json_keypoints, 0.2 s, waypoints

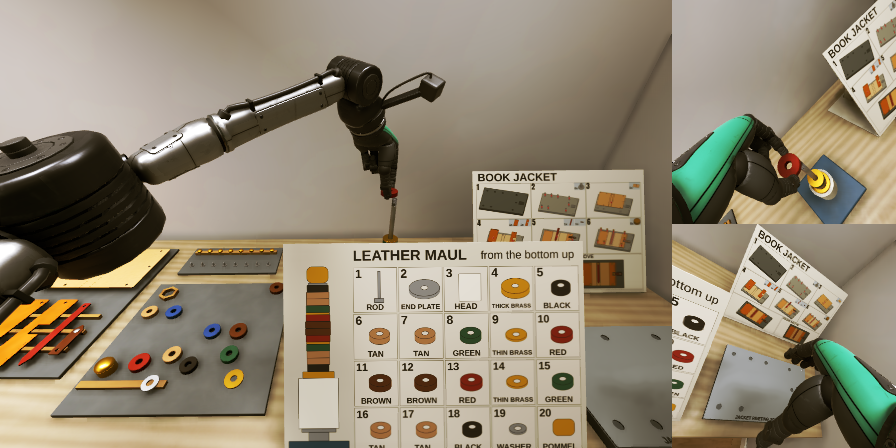R 379 -425 251, 0 0 -100, 97 -26 0, 96, tips 15 -12 123, 21 106 124, 4 106 125, -13 107 122, -28 104 102. L 651 -65 275, -5 -16 -99, -96 29 0, 16, tips 15 -25 125, 15 -68 125, 7 -45 63, -10 -42 56, -22 -42 51. Base. Camera 157 6 467, 87 6 -49, 7 -100 -1
{"right": {"points": [379.3, -425.5, 371.2, 322.8, -410.2, 251.5, 434.8, -440.4, 250.9], "thumb": [15.0, -12.0, 123.1], "index": [21.1, 105.6, 124.2], "middle": [3.9, 106.3, 125.3], "ring": [-12.5, 106.7, 121.6], "little": [-28.1, 104.4, 102.2]}, "left": {"points": [656.2, -45.7, 393.5, 633.1, -60.0, 275.2, 668.0, -70.5, 275.2], "thumb": [15.3, -25.2, 124.6], "index": [15.0, -68.3, 125.3], "middle": [6.7, -44.8, 62.9], "ring": [-10.4, -42.1, 56.4], "little": [-22.0, -42.1, 51.0]}, "base": [0.0, 0.0, 0.000]}

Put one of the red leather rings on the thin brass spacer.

{"right": {"points": [379.4, -425.5, 371.1, 322.9, -410.2, 251.4, 434.9, -440.4, 250.9]}, "left": {"points": [655.8, -50.9, 392.1, 640.0, -67.4, 273.8, 660.2, -73.5, 273.8], "thumb": [16.1, -35.4, 122.6], "index": [16.3, -58.4, 122.9], "middle": [6.7, -44.8, 62.8], "ring": [-10.5, -42.3, 56.1], "little": [-21.6, -42.2, 51.1]}}
